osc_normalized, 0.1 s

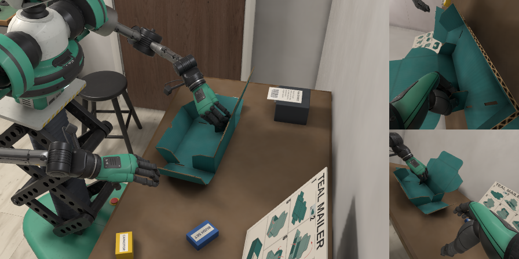R 469 -268 110, 14 32 -94, 84 47 28, 86, tips 15 -4 125, 21 97 126, 4 98 125, -12 98 122, -28 98 106. L 583 112 41, 61 20 -77, -32 95 -1, 0, tips 13 -38 123, 21 -52 126, 5 -49 124, -12 -49 120, -27 -49 109. Base. Camera 870 -901 861, -27 73 -63, 94 33 -2

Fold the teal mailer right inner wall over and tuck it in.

[-0.002, 0.003, -0.003, 0.009, 0.003, -0.023, -0.78, 0.000, 0.000, 0.000, 0.000, 0.000, 0.000, 0.000, 0.000, 0.000, 0.000, 0.000, 0.000, 0.000, 0.000, 0.000, 0.000, 0.000, 0.000, 0.000, 0.000, 0.000, 0.99, 0.000, 0.000, 0.000, 0.000, 0.000, 0.000, 0.000, 0.000, 0.000, 0.000, 0.000, 0.000, 0.000, 0.000, 0.000, 0.000, 0.000, 0.000]
